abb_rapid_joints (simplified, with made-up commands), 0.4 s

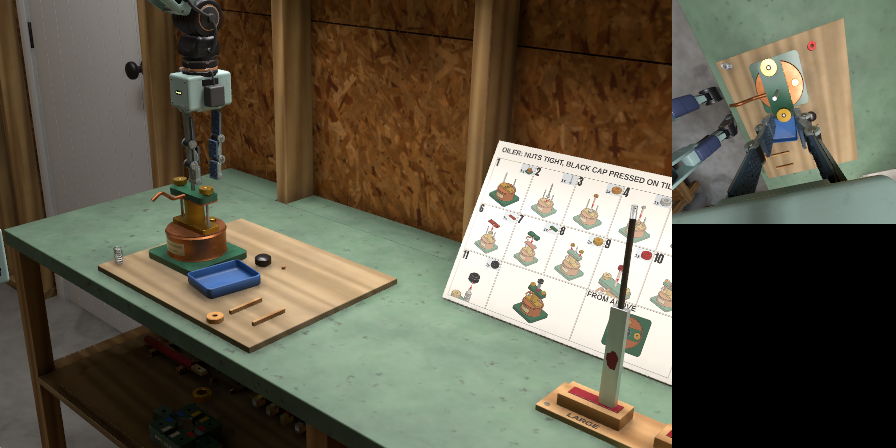R joints -14 36 -10 93 8 52 92, 555 60 202, -1 1 -100, 100 -3 -1, 34. Torso joints 428. Base. Camera -305 -1131 650, 66 66 -36, 70 -71 0
MoveAbsJ [-13.5,36.1,-10.0,93.2,8.0,52.0,91.9], v10, fine, tool0;
g_MoveTo 33.6;
Set_torso [428.2];
Set_base [0.0,0.0,0.0];

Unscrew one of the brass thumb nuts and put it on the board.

MoveAbsJ [-21.6,37.8,-21.2,93.2,16.5,52.7,138.9], v150, fine, tool0;
Set_base [0.0,0.1,0.0];
